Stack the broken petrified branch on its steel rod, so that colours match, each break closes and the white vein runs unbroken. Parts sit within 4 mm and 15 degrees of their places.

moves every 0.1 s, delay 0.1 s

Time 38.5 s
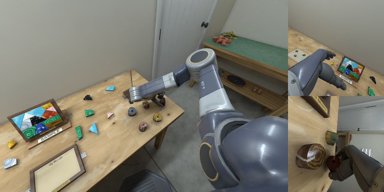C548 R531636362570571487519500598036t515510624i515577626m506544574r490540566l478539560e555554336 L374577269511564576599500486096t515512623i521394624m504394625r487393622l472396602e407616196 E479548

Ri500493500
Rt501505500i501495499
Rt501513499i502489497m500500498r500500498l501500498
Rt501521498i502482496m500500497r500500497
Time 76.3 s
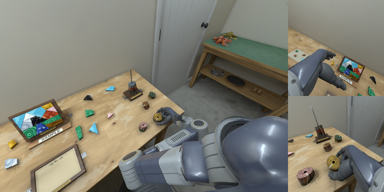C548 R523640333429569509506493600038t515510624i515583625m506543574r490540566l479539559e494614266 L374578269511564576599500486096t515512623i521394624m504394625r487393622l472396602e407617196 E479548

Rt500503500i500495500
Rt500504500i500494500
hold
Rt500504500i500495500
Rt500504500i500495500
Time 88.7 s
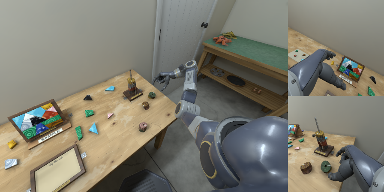C548 R524627386449574456428490569043t515507624i515587625m506543574r490540566l479539559e552607320 L374578268511564576599500486096t515512623i521394624m504394625r487393622l472396602e407617196 E479548

R488518489
R489516490
R491513492
R491512492
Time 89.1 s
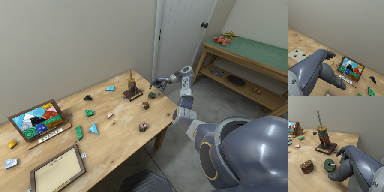C548 R520634382449574457428490569043t515507624i515587625m506543574r490540566l479539559e549613315 L374578268511564576599500486096t515512623i521394624m504394625r487393622l472396602e407617196 E479548

R492512492t500504500i500496500
R494510493t500506500i500494500
R495508495t500503500i500497500
R497504497t500507500i500493500r500500499
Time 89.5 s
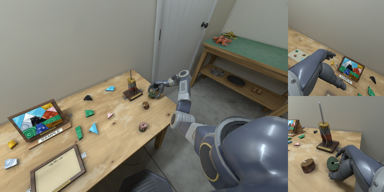C548 R517639380449574457428490569036t515512624i515582625m506543574r490540566l479539559e547616312 L374578269511564576599500486096t515512623i521394624m504394625r487393622l472396602e407617196 E479548

Rt500499500i500501500r500500501
Rr500500501
Rt500502500i499496500
Rt500505500i500495500
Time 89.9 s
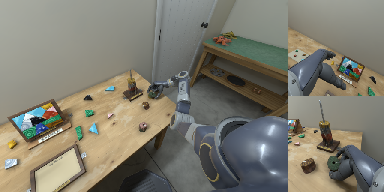C548 R516639379449574456428490569035t515512624i515581625m506543574r490540566l479539559e547616312 L374578269511564576599500486096t515512623i521394624m504394625r487393622l472396602e407617196 E479548

Ri500495500
Rt500499500i500495500
Rt500499500
Rt500504500r500500499
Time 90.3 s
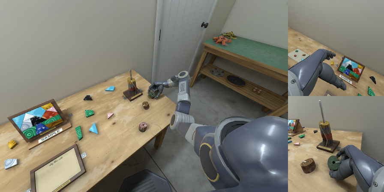C548 R516639380449574457428490569030t515514624i515575625m506543574r490540566l479539559e547616312 L374578269511564576599500486096t515512623i521394624m504394625r487393622l472396602e407617196 E479548

Rt501514498i501491498m500500498r500500497l500501498
Rt501521496i502484496m500500497l501500497
Rt502521496i503482496m500500497r500500497l501500497
Rt502521496i503480495m500500497r500500497l501501498
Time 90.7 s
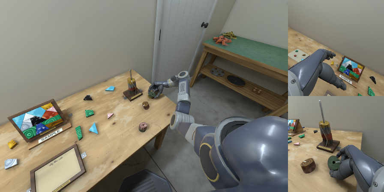C548 R516639380449574457428490569026t515517624i515574625m506543571r490540563l479539556e547616312 L374578269511564576599500486096t515512623i521394624m504394625r487393622l472396602e407617196 E479548

Rm500500497r500500497l500500498
Rm500500497r500500497l500500498
Rm500500497r500500497l500500498
R501498499
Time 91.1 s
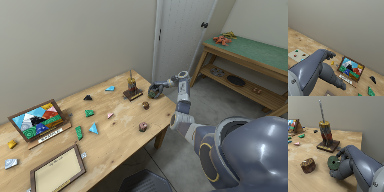C548 R516639379449574456428490569026t515517624i516574625m506543567r490540560l479540554e547616312 L374578268511564576599500486096t515512623i521394624m504394625r487393622l472396602e407617196 E479548

R500490499m500500497r500501498l500501498
R500480498500501500500
R499471498500504499500
R497467499500508499500m500501498r499501498l500501499
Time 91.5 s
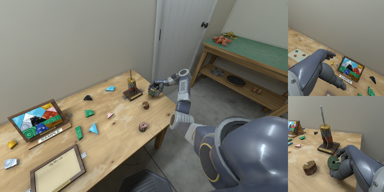C548 R516632379448574458430491571026t515517624i516574625m507543564r491541558l479541552e546616312 L374578268511564576599500486096t515512623i521394624m504394625r487393622l472396602e407617196 E479548

R495466499499513499500
R494469498499516499500
R493473498499518499500t503521496m500501500r500502499
R493476499499518500500
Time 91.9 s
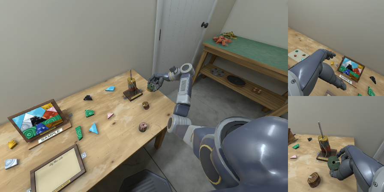C548 R513619380441575470448493585027t515517624i516574625m507545563r490542556l478542551e542619308 L374578268511564576599500486096t515512623i521394624m504394625r487393622l472396602e407617196 E479548

R493477499498518500500
R493478499498519499500
R492478499499519499500
R492479498499518500500
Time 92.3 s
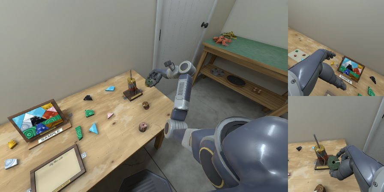C548 R509609380436575486474495596027t515518624i516574625m506545563r490543556l478542551e539622304 L374578269511564576599500486096t515512623i521394624m504394625r487393622l472396602e407617196 E479548

R492479498498518500500
R492478499498519500500
R492478499498519500500
R492480499498518500500
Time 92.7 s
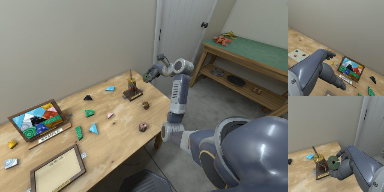C548 R506600380434575503502498600027t515518624i516574625m506545563r490543556l478542551e535622303 L374578269511564576599500486096t515512623i521394624m504394625r487393622l472396602e407617196 E479548

R492481499498518500500
R492481498499519500500
R491482498499519500500
R491483499498518500500
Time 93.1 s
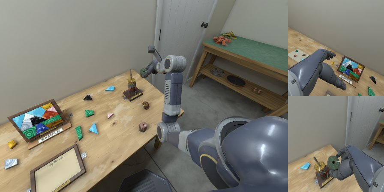C548 R502593381438576519530500596027t515518624i516574625m506545563r490543556l478542551e529620304 L374578269511564576599500486096t515512623i521394624m504394625r487393622l472396602e407617196 E479548

R492485499498518501500
R492486499498519501500
R492487499498519501500
R491488499499518500500
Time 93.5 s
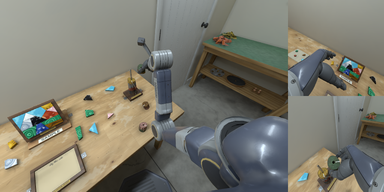C548 R498587381444576534555503583027t515518624i516574625m506545563r490543556l478542551e522616306 L374578269511564576599500486096t515512623i521394624m504394625r487393622l472396602e407617196 E479548

R491489499499518500500
R492490499498519501500
R492492499498519502500
R491493499499518501500
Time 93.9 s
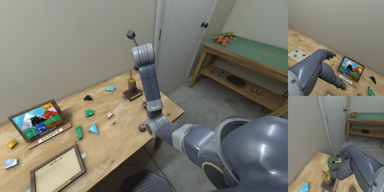C548 R494583382455576546576506565027t515518624i516574625m506545563r490543556l478542551e515611307 L374578269511564576599500486096t515512623i521394624m504394625r487393622l472396602e408617196 E479548

R491494500499518501500
R492495500499519501500
R492497500499519502500e479486497
R491498500499518502500e473485491
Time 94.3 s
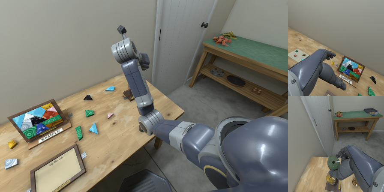C548 R490581382468576556591508541027t515518624i516574625m506545563r490543556l478542551e508605307 L374578269511564576599500486096t515512623i521394624m504394625r487393622l472396602e408617196 E479548

R491499499499518502500e471483488
R491499499499519501500e472481488
R492499500500519501500t503520496i501480496e474479489
R492499500500518502500e476476491
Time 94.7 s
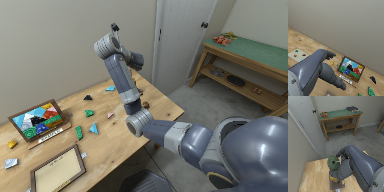C548 R487581383483576562599511513027t516518624i515574625m506545563r490543556l478542551e496597302 L374578269511564576599500486096t515512623i521394624m504394625r487393622l472396602e408617196 E479548

R491499500500518502500e479474493
R492499500500518502500e483473497
R493499500500515502500e487475498
R495499500500512501500e489477499
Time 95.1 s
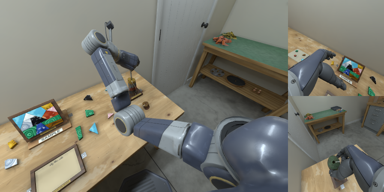C548 R483581383498576565598513488027t517518624i514574625m506545563r490543556l478542551e488586300 L375578269511564576599500486096t515512623i521394624m504394625r487393622l472396602e408617196 E479548

R497499500500509501500e492482498
R498499499500506501500
R500499499
hold
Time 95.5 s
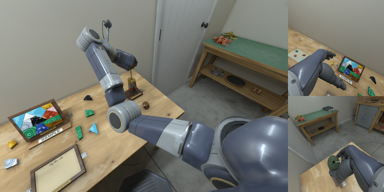C548 R482581383503576564597514478027t517518624i514574625m506545563r490543556l478542551e486581300 L375578269511564576599500486096t515512623i521394624m504394625r487393622l472396602e408617196 E479548

Rt500520496i503480495
hold
R501500500
R501505500500500499500e498499499
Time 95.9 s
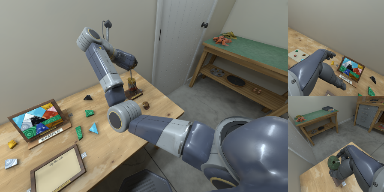C548 R482581383503576564597514478027t516518624i514574625m506545563r490543556l478542551e486581300 L375578269511564576599500486096t515512623i521394624m504394625r487393622l472396602e408617196 E479548

R501509501499500498500e498500497
R501511500499500498500e498501497
R501510499e499503496
R501509499e499503497
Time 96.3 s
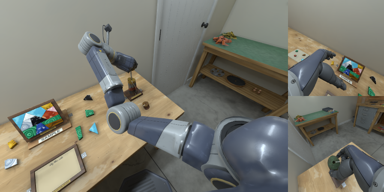C548 R482586384505577564597511478027t515518624i514574625m506545563r490543556l478542551e485582298 L375578269511564576599500486096t515512623i521394624m504394625r487393622l472396602e408617196 E479548

R501508499
R501508499
R501510499
R502517499
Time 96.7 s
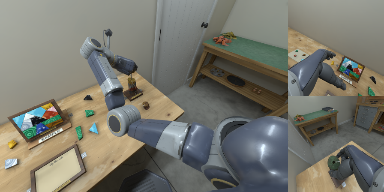C548 R482590384505577564597511478027t515518624i514574625m506545563r490543556l478542551e485584297 L375578269511564576599500486096t515512623i521394624m504394625r487393622l472396602e408617196 E479548

R502523499
R501525500
R501523499
R501518499
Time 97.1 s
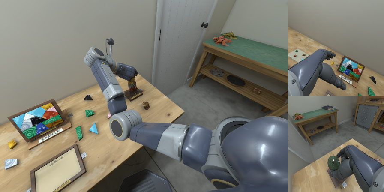C548 R482600384505577564597511478027t515518624i514574625m506545563r490543556l478542551e487590295 L375578269511564576599500486096t515512623i521394624m504394625r487393622l472396602e408617196 E479548

R501512499t500520496
R501509499
R501507499
hold
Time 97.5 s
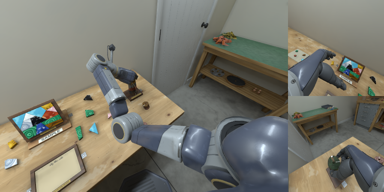C548 R481605384505577564597511478027t514518624i514574625m506545563r490543556l478542551e488592295 L375578269511564576599500486096t515512623i521394624m504394625r487393622l472396602e408617196 E479548

hold
R502501500t501515498i503484497
Rt500505499i501495499
Rt500499500i500501500
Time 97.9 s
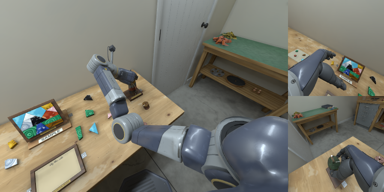C548 R482605384505577564597512478028t514517624i515575625m506545563r490543556l478542551e488593295 L374578269511564576599500486096t515512623i521394624m504394625r487393622l472396602e408617196 E479548

R501500499t500498500i499502500
Rt500497500i500503500
Rt500496500i500504500
Rt500496500i500505500m500499505r500498504l500499501
Rt500498500m500500506r500499504l501498505
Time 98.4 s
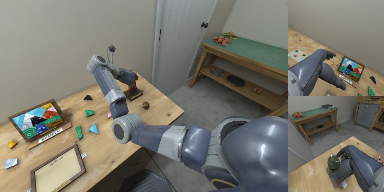C548 R481605384505577564597511478034t514513624i515579625m506545563r490543556l478542551e488593295 L375578269511564576599500486096t515512623i521394624m504394625r487393622l472396602e408617196 E479548

Rm500500506r500498507l500499504
Rm500500505r500499504l500499503
Rt501500500i501500500m500499505r500501503l500500502
Rr500500502
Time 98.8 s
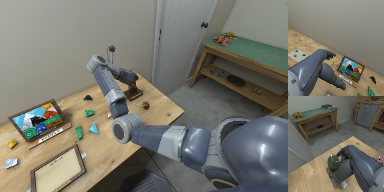C548 R481605384505577564597511478036t514512624i514582625m506544571r490541563l478540556e488593295 L375578269511564576599500486096t515512623i521394624m504394625r487393622l472396602e408617196 E479548

Rr500499503l501500502
hold
Rl500500502
R501499498t500496500i500504500
R501496489t500495500
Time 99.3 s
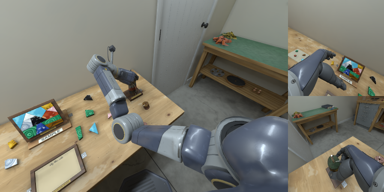C548 R481605383505577564597511478037t515511624i515583626m506544574r490540566l478540559e488593294 L375578269511564576599500486096t515512623i521394624m504394625r487393622l472396602e408617196 E479548

R500493477500499500500t500497500
R501493469501494500500l501499501e496517471
R505496467501489500500e497522462
R510501471500485499500e504526464
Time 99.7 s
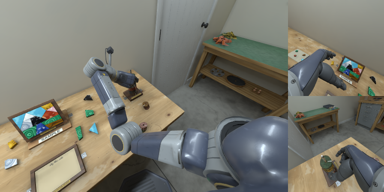C548 R482603372499576565598512487042t515508624i515586626m506544574r490540566l479539560e487600283 L375578269511564576599500486096t515512623i521394624m504394625r487393622l472396602e408617196 E479548

R512504478500483499500
R512506484501482499500
R512507487501482499500
R512506487501482500500
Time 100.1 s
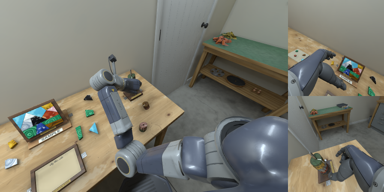C548 R486606364483576563598510514042t515508624i515586626m506544574r490540566l479539560e494612272 L375578269511564576599500486096t515512623i521394624m504394625r487393622l472396602e408617196 E479548

R512506487501481500500
R512507487502481500500
R512507487502482500500
R512506487501482500500
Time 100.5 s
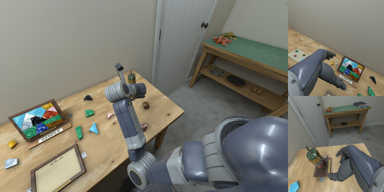C548 R490608358466574557591510541042t515508624i515586625m506544574r490540566l479539560e505623266 L374578269511564576599500486096t515512623i521394624m504394625r487393622l472396602e408617196 E479548

R513506487501482500500
R512507488501481500500
R512507488501481500500
R512506488501482500500
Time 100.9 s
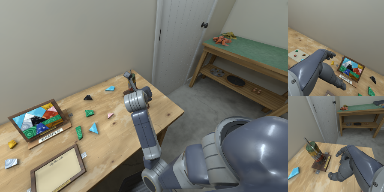C548 R494611353451574547575508565042t515508624i515586626m506544574r490540566l479539560e519630262 L374578269511564576599500486096t515512623i521394624m504394625r487393622l472396602e407617196 E479548

R512506487501482500500
R511507488501481501500
R511507488501481501500
R511506488501481501500
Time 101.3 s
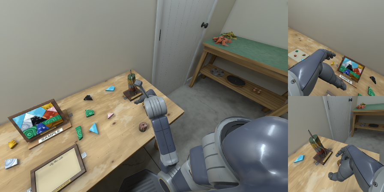C548 R498614347440573533554507584042t515508624i515586625m506544574r490540566l479539560e535635260 L374578269511564576599500486096t515512623i521394624m504394625r487393622l472396602e407617196 E479548

R511506488501481501500
R511507488501481501500
R510507488500481501500
R510506488500481501500
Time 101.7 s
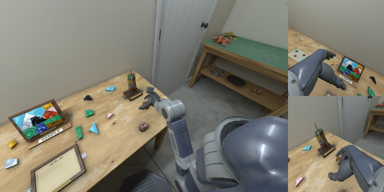C548 R502617342432572515528507596042t515508624i515586626m506544574r490540566l479539560e549636257 L374578269511564576599500486096t515512623i521394624m504394625r487393622l472396602e407617196 E479548

R510506488501481501500
R510507488501481501500
R510507488500481501500
R509506488500481502500
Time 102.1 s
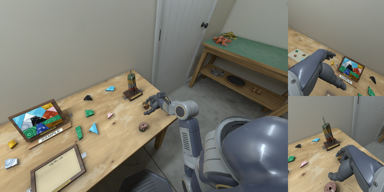C548 R506620336430571496500506600042t515508624i515586625m506544574r490540566l479539560e552635254 L374578269511564576599500486096t515512623i521394624m504394625r487393622l472396602e407617196 E479548

R509506488501481502500
R509506488501481501500
R509506488500481501500
R508506489500483501500
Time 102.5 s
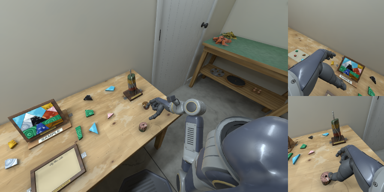C548 R510623330432570477472505596042t515508624i515586625m506544574r490540566l479539560e543636258 L374578269511564576599500486096t515512623i521394624m504394625r487393622l472396602e407617196 E479548

R507505490500485501500
R506504492500488500500
R504502494500492500500
R502501497500496500500
